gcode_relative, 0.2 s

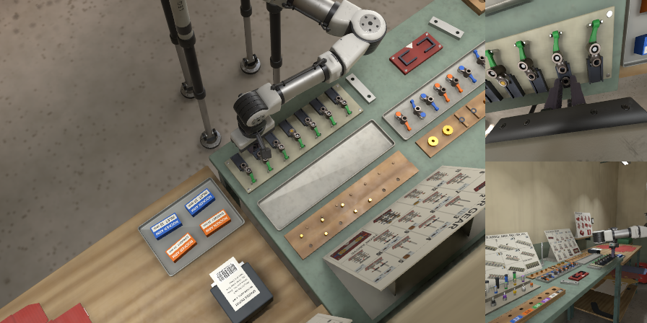R 604 -130 887, -1 0 -100, 22 -97 0, 16. Base. Camera 1161 -326 2236, -36 10 -93, 40 92 -5

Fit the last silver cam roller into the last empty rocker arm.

G91 G1 X12.8 Y2.9 Z0.4 A0.0 B0.0 C0.0 S13.1
